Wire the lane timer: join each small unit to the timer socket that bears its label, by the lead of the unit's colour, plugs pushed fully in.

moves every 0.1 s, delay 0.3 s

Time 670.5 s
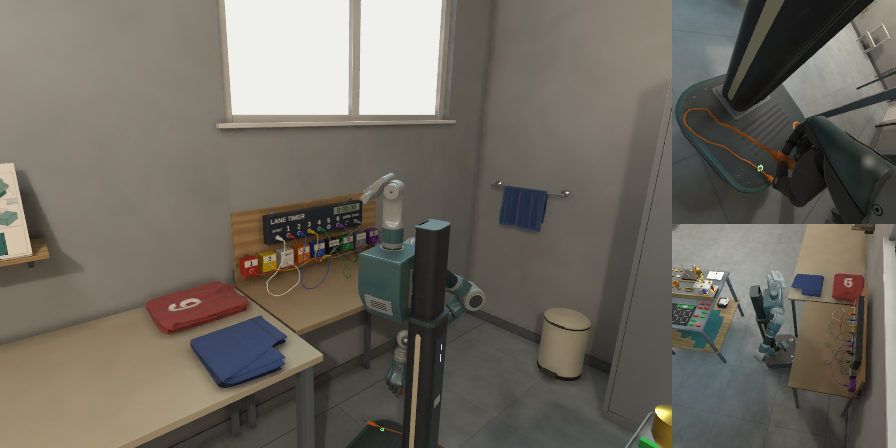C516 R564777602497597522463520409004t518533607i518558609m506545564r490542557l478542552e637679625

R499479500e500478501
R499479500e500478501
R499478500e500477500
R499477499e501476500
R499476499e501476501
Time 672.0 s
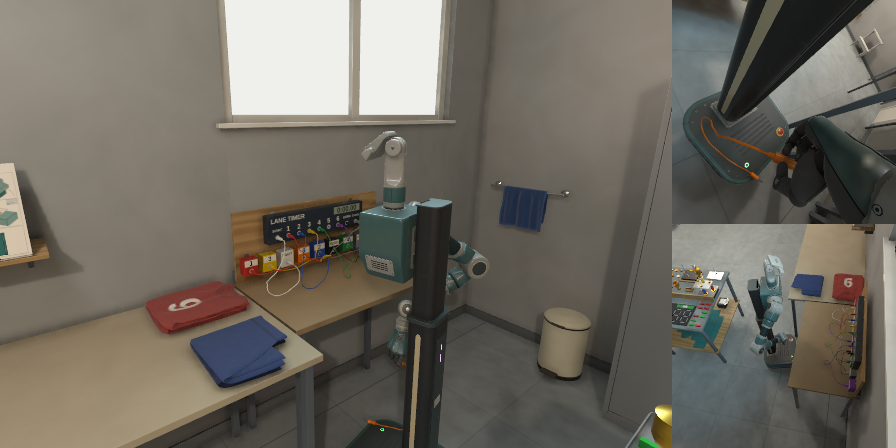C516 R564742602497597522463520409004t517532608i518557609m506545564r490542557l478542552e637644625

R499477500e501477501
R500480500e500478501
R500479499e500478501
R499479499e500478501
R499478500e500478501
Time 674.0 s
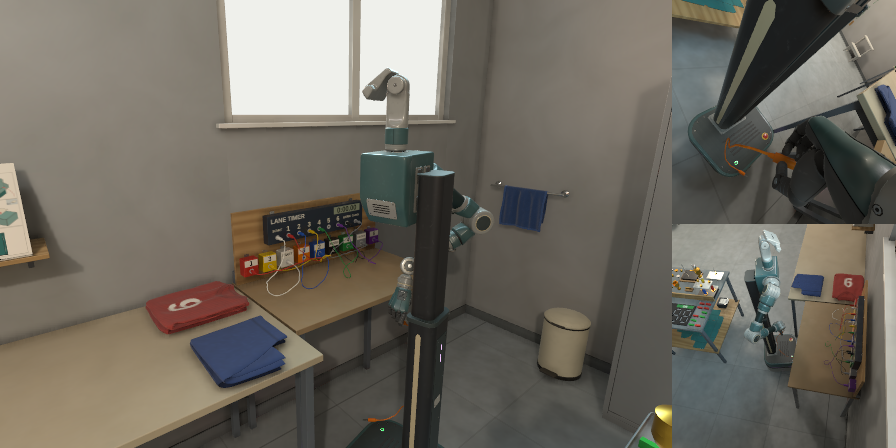C516 R564698602497597522463520409004t518532607i518557609m506545564r490542557l478542552e636599625

R499498499
hold
hold
hold
hold
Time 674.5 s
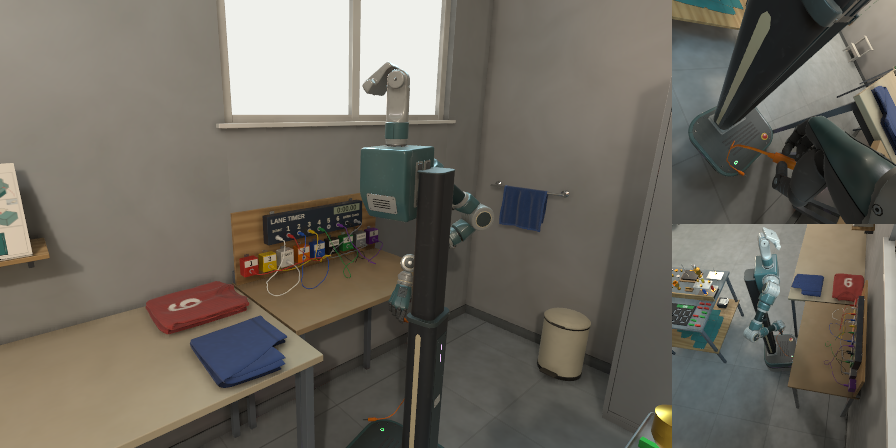C516 R564696602497597522463520409004t518532607i518557609m506545564r490542557l478542552e637597625

R500488502497498499500
R501474505493496498500
R502460510489494497500
R503453514486493496500e497473553
R504449519485493494500
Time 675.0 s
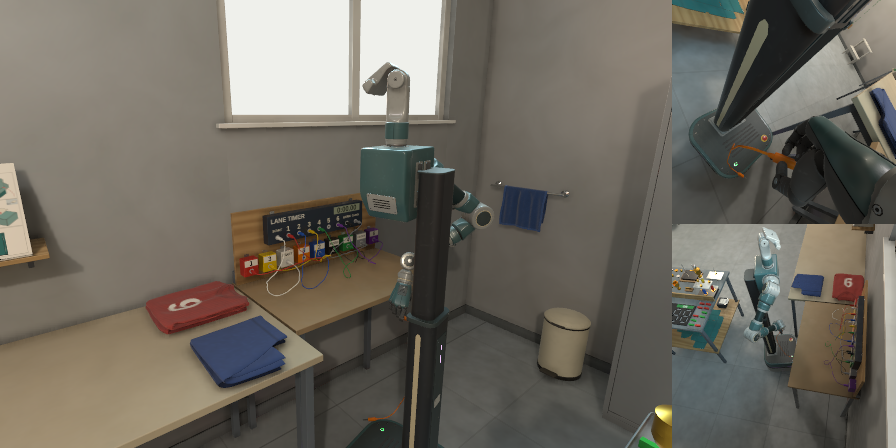C516 R564691602497598518466516407004t518532607i518557609m506545564r490542557l478542552e637595629

R504449522485494494500
R504451524484494494500
R505453526484494493500
R505453528485494493500
R505454530486495492500
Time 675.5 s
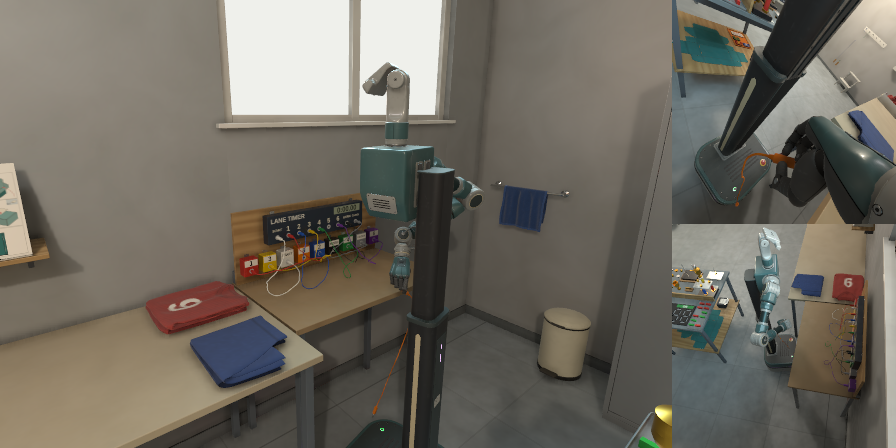C516 R567666611506600493478494403004t518532607i518557609m506545564r490542557l478542552e634578655

R505455530486496492500
R505455530486496492500
R505454529486496491500
R505454528487497491500e464442529
R505454526490499493500e460430525
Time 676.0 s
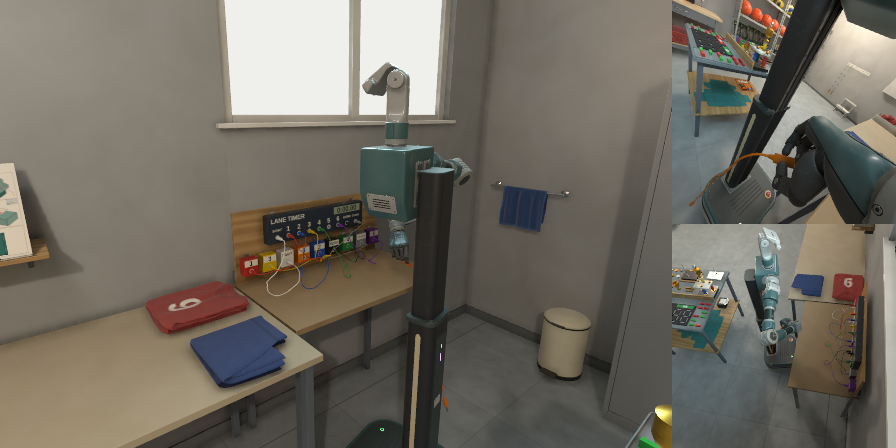C516 R571642626520593469484472405004t518532607i518557609m506545564r490542557l478542552e625557673

R506453525494502495500e463425513
R508451522501506499500
R510450518507510503500
R511448514511512504500
R510447511511512503500
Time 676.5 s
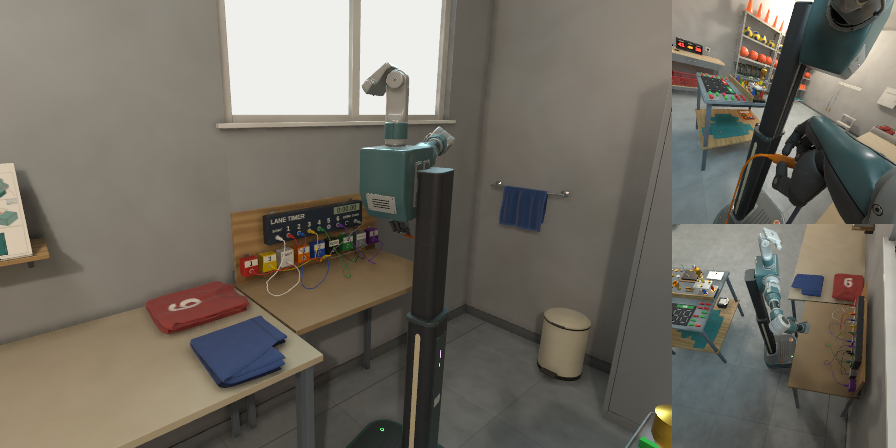C516 R575617639529586457481461410004t518532607i518557609m506545564r490542557l478542552e608521682

R509447509512511503500
R509447507512511502500e523455432
R509447505512512501500e537473425
R510447502511512501500e544490424
R509452501510511500500e551513432
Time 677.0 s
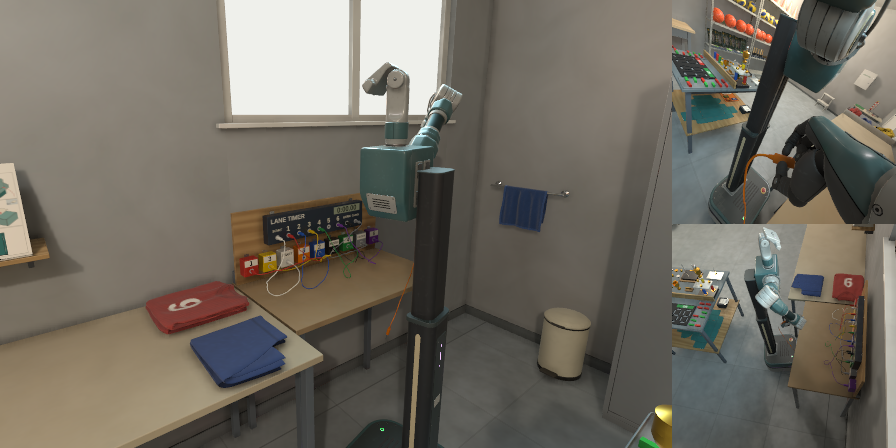C516 R579590646515595472463479409004t518532607i518557609m506545564r490542557l478542552e611484653

R507458500509510499500e558536446
R506460501509509499500e557552458
R507455501510510500500e549559465
R507450501511510502500e539559472
R508446500510509507500e528552480
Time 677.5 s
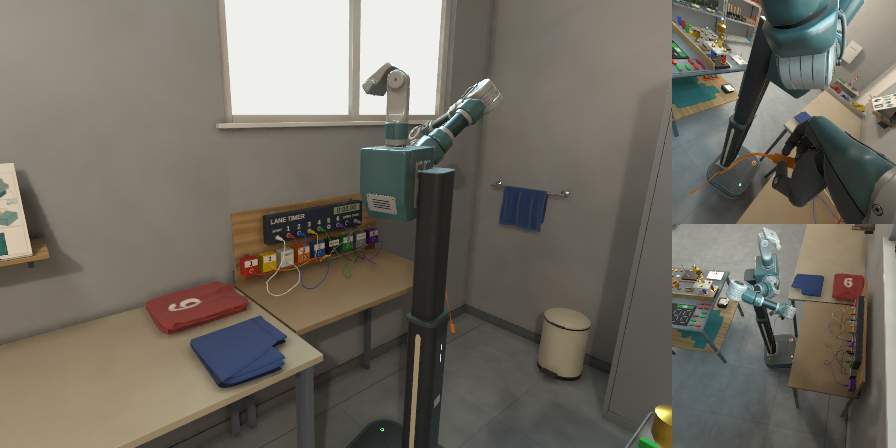C516 R583566647509599487446494416004t518532607i518557609m506545564r490542557l478542552e638493620

R508445500510507511500e520544489
R508446500510506512500e515540500
R508447502511506512500e512538512
R507447504511506512500e508533524
R507447506511506512500e503525534
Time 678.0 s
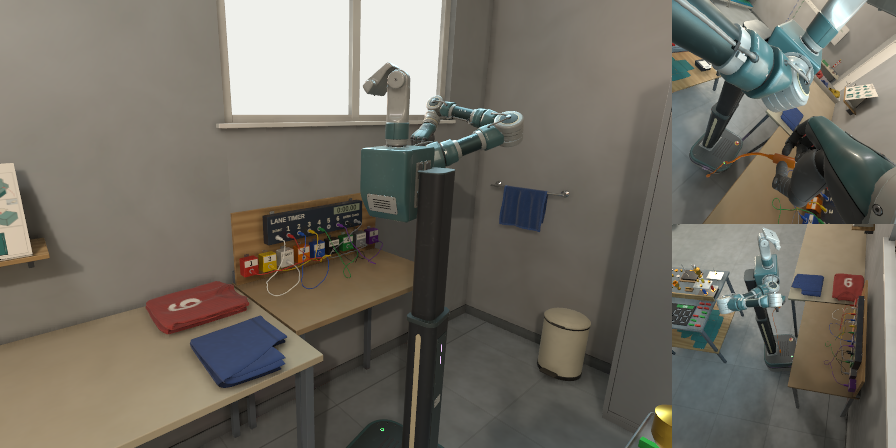C516 R588539648494600505434500425004t518532607i518557609m506545564r490542557l478542552e652519610

R505447508511506511500e499514536
R504448512512507511500e496498526
R502451517512507511500
R500456523512506511500
R497466528510505509500
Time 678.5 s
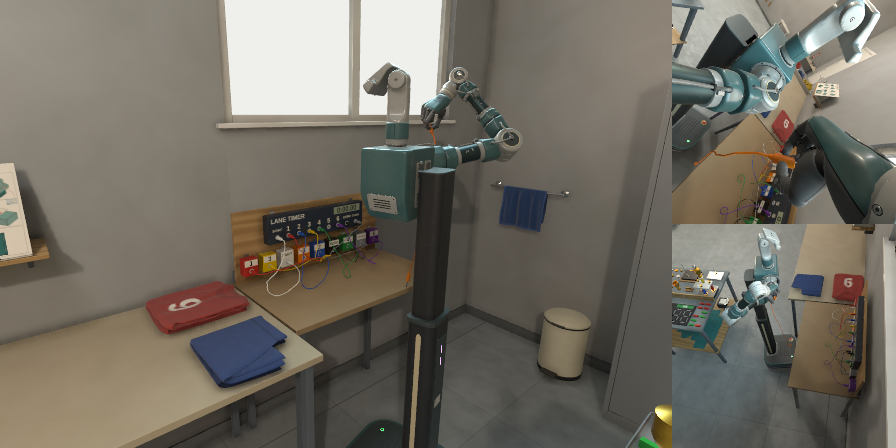C516 R592512652475593527426499433004t518532607i518557609m506545564r490542557l478542552e654528623

R495475533507504508500
R494483536504504508500e495493513
R493488538502503509500e495495514
R492492538500503509500
R491495538500503509500
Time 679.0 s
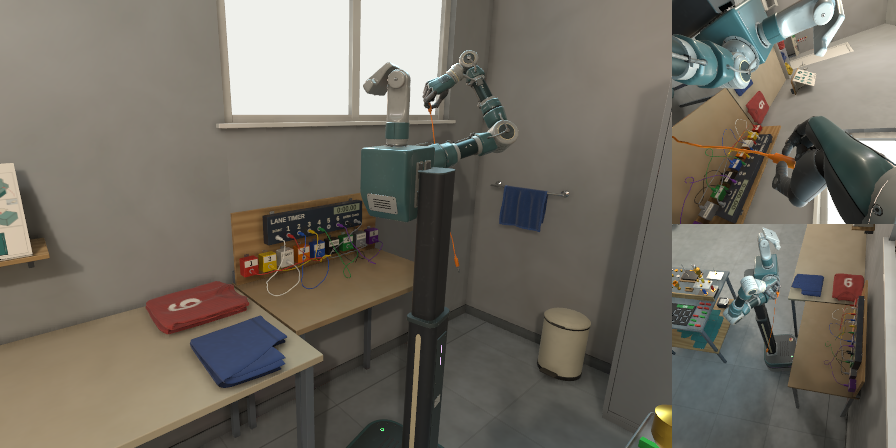C516 R591495668463582543420495440004t518532607i518557609m506545564r490542557l478542552e651521629

R491498538500503508500t499505497i501496498
R491500538500503508500
R491502538500502509500
R491503539500502509500
R491503539501502508500
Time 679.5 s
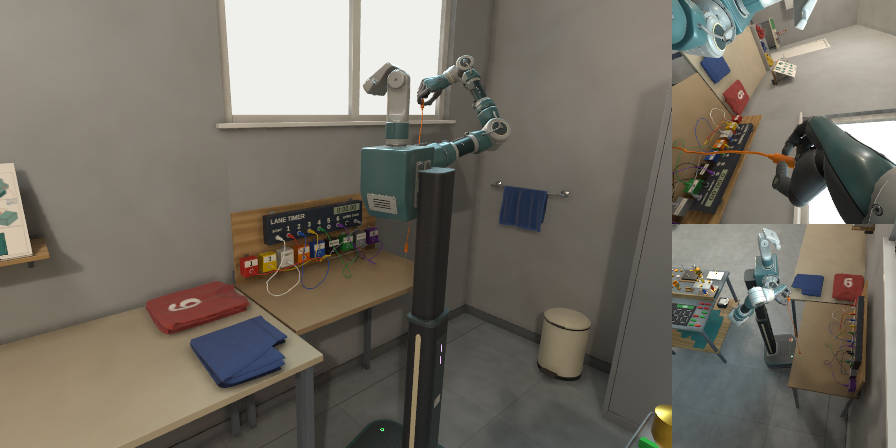C516 R588493688452576544419482444003t517533607i518558609m506545564r490542557l478542552e648521638

R491504537501503508500
R491503534502502508500
R492503530502502507500
R493503525501502505500
R495501518501501504500
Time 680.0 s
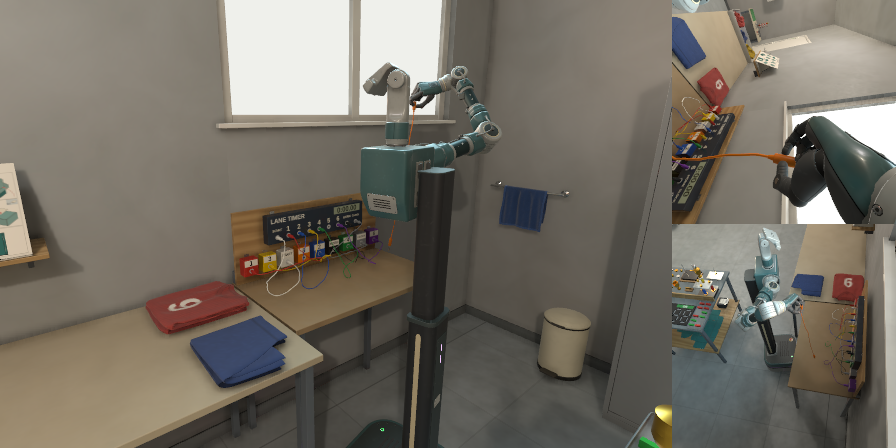C516 R583494708443568547421470446003t517533607i519558609m506545564r490542557l478542552e644525649

R497500508
hold
hold
hold
hold
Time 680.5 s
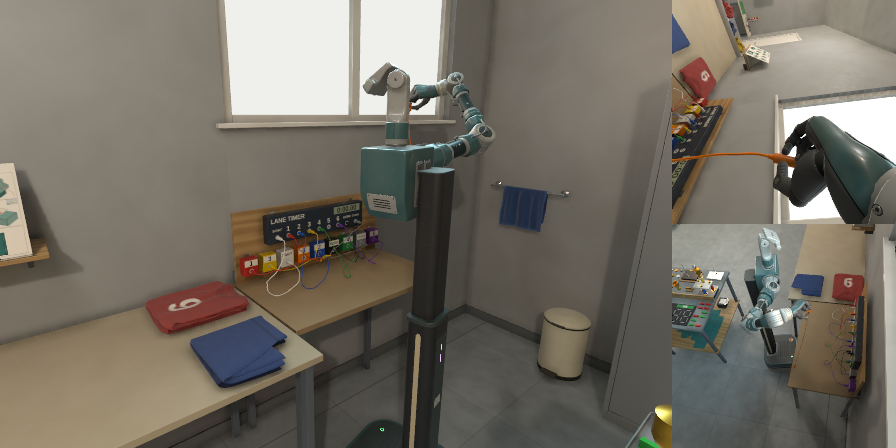C516 R581495717440564548422466447003t517533607i519558609m506545564r490542557l478542552e641526653

hold
R498499498
hold
hold
R498500498
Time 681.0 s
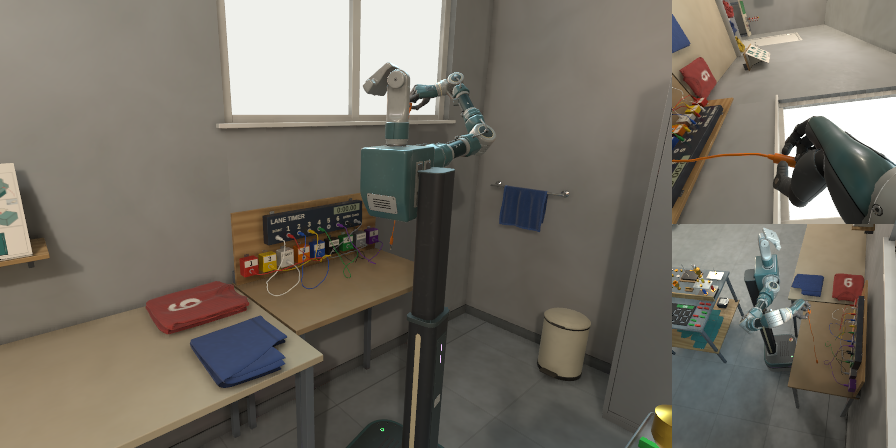C516 R581495717440564548422467447003t517533607i519558609m506545564r490542557l478542552e641526653

hold
hold
hold
hold
hold
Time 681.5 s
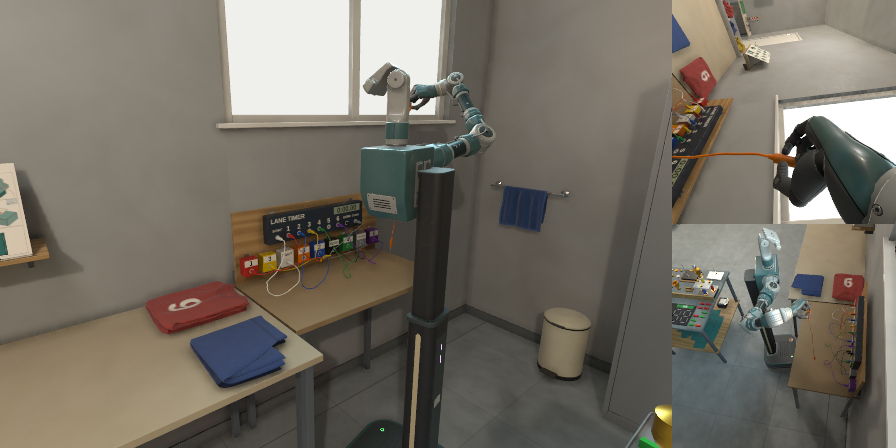C516 R581495716440564548422467447003t517533607i519558609m506545564r490542557l478542552e641526653

hold
hold
hold
hold
hold
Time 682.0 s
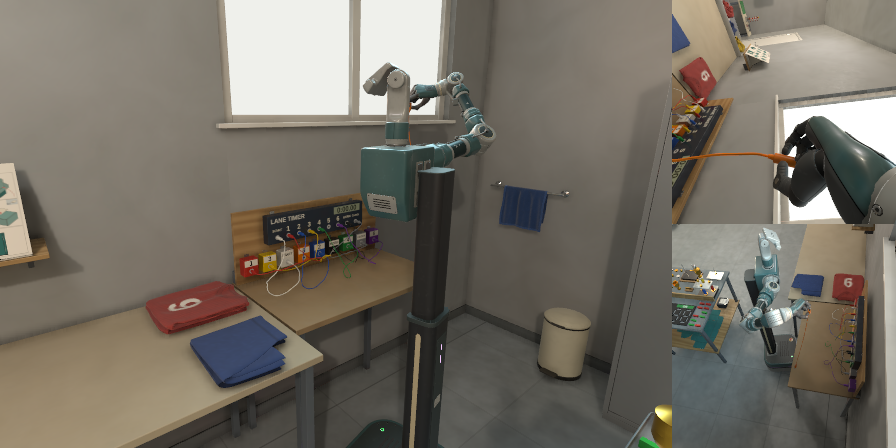C516 R581495716440564548422467447003t517533607i519558609m506545564r490542557l478542552e641526653

hold
hold
hold
hold
hold
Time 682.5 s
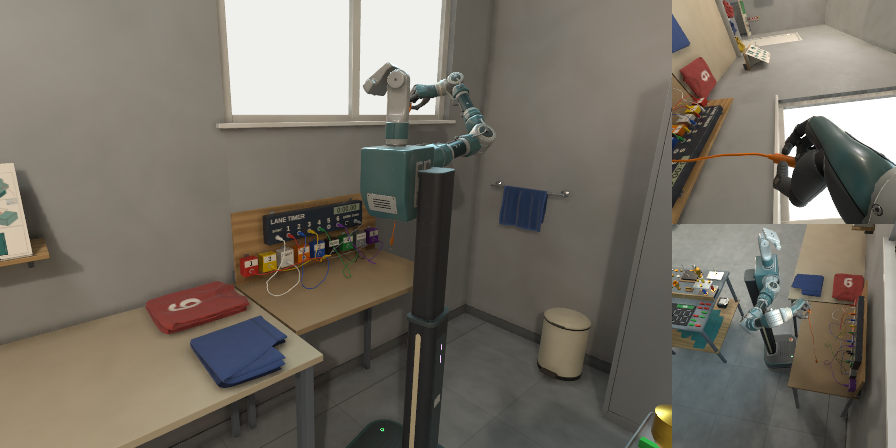C516 R581495716440564548422467447003t517533607i519558609m506545564r490542557l478542552e641526653

hold
hold
hold
hold
Rt501504498i501494497
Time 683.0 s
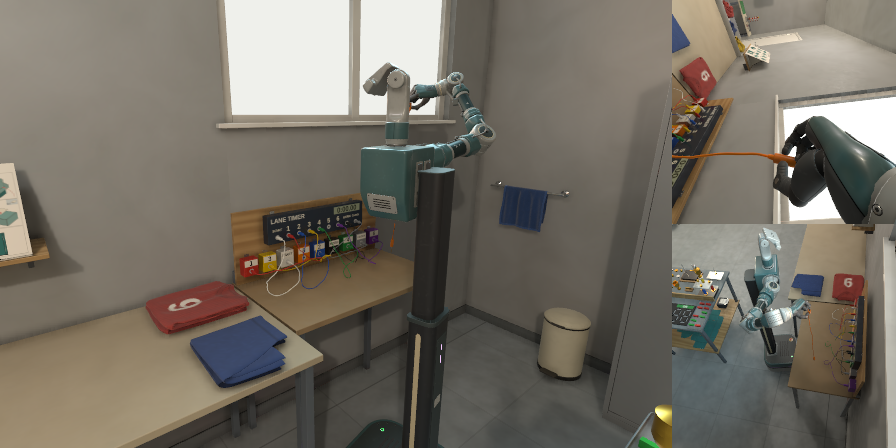C516 R581495716440564548422467447003t517533607i519558609m506545564r490542557l478542552e641526653

hold
hold
hold
hold
hold
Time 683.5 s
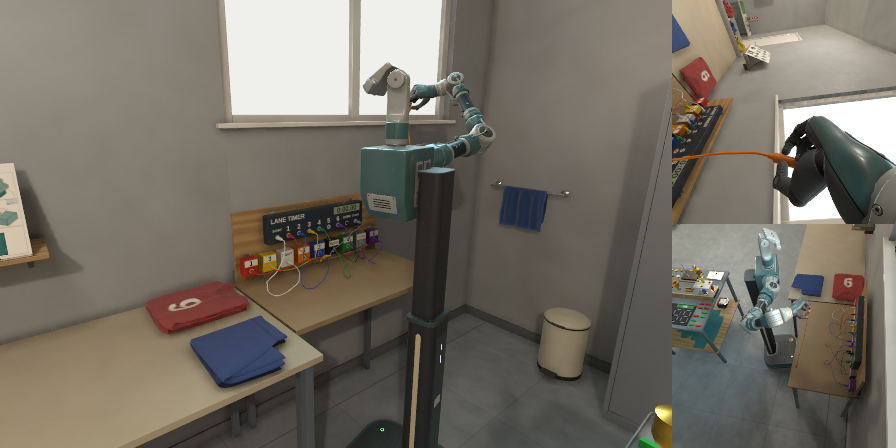C516 R581495716440564548422467447003t518533607i519558609m506545564r490542557l478542552e641526653

hold
hold
hold
hold
hold
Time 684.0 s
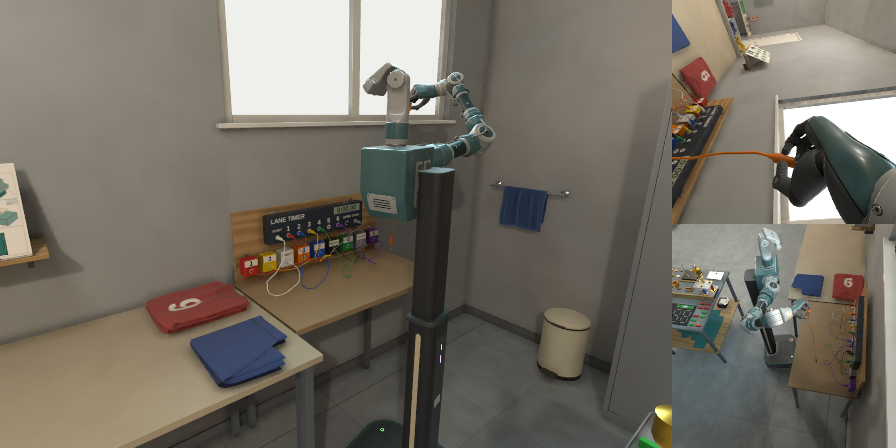C516 R581495716440564548422467447003t518533607i519558609m506545564r490542557l478542552e641526653

hold
hold
hold
hold
hold
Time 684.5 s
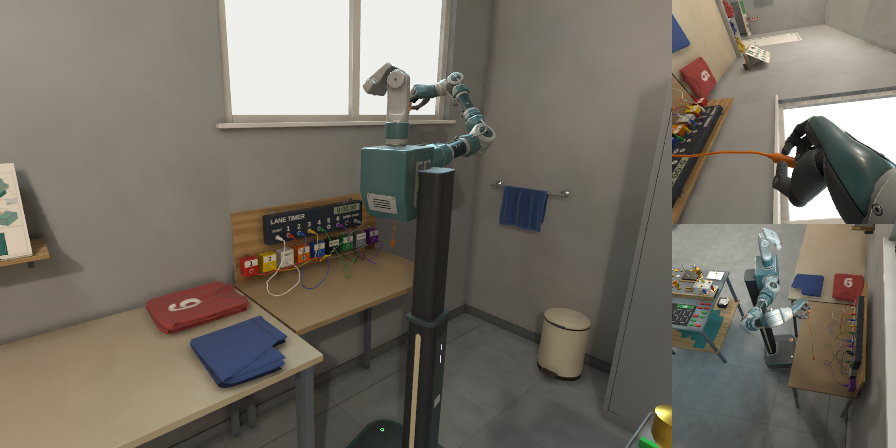C516 R581495716440564548422467447003t518533607i519558609m506545564r490542557l478542552e641526653

hold
hold
hold
hold
hold
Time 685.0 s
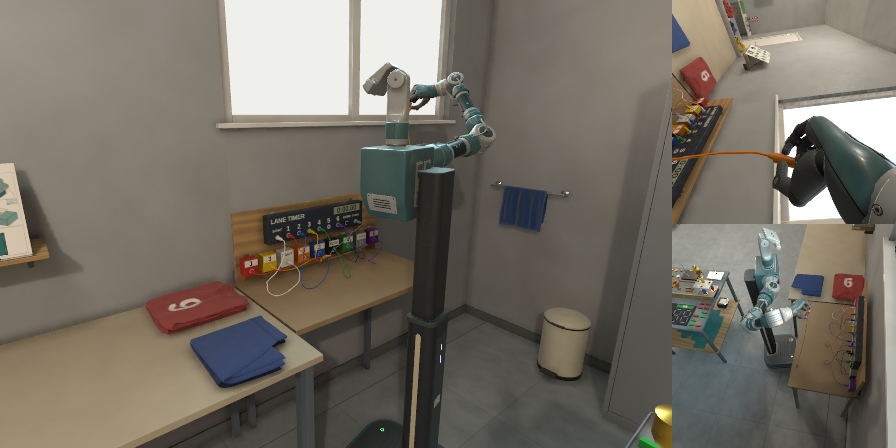C516 R581495716440564548422467447003t518533607i519558609m506545564r490542557l478542552e641526653

hold
hold
hold
hold
hold
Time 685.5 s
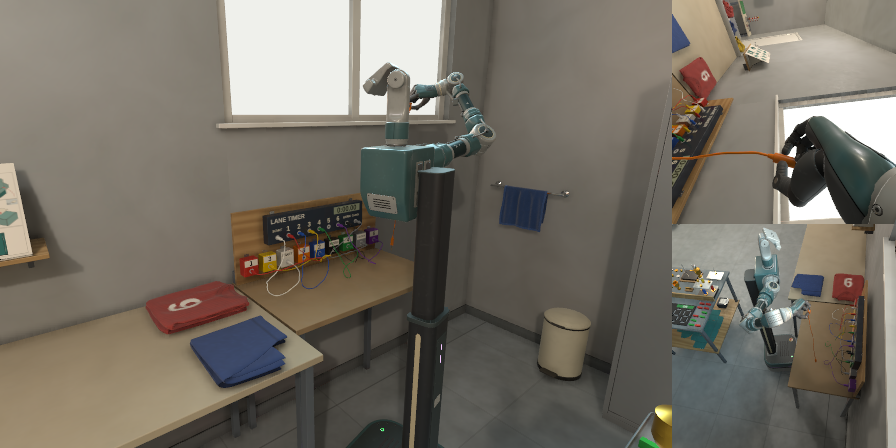C516 R581495716440564548422467447003t518533607i519558609m506545564r490542557l478542552e641526653

hold
hold
hold
hold
hold
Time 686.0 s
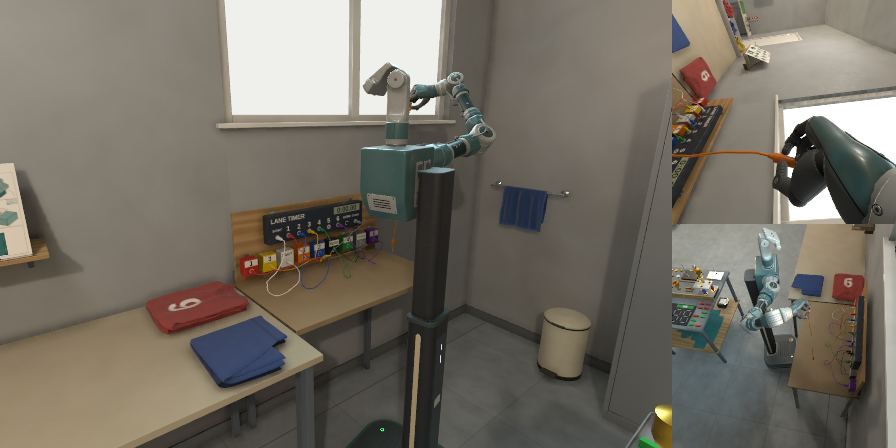C516 R581495716440564548422467447003t518533607i519558609m506545564r490542557l478542552e641526653

hold
hold
hold
hold
hold
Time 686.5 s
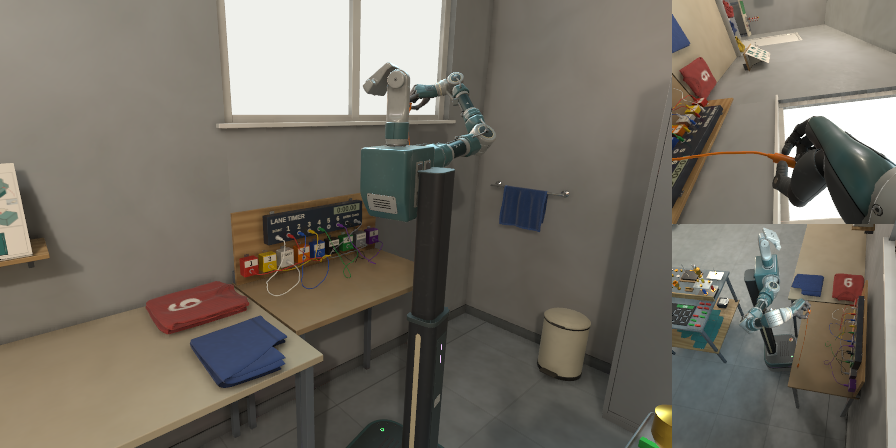C516 R581495716440564548422467447003t518533607i519558609m506545564r490542557l478542552e641526653

hold
hold
hold
hold
hold
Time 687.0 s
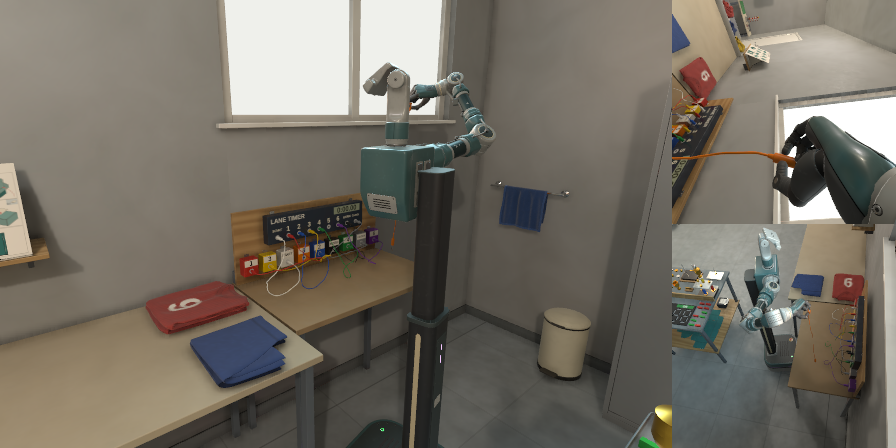C516 R581495716440564548422467447003t518533607i519558609m506545564r490542557l478542552e641526653

hold
hold
hold
hold
hold
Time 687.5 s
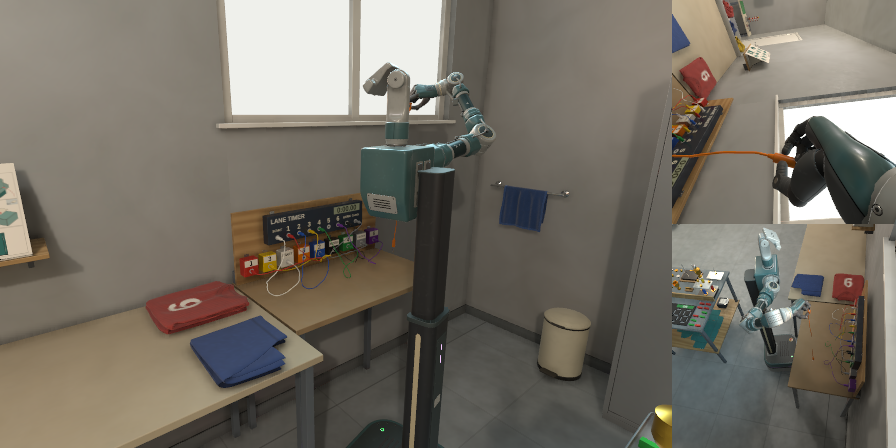C516 R581495716440564548422467447003t518533607i519558609m506545564r490542557l478542552e641526653

hold
hold
hold
hold
hold
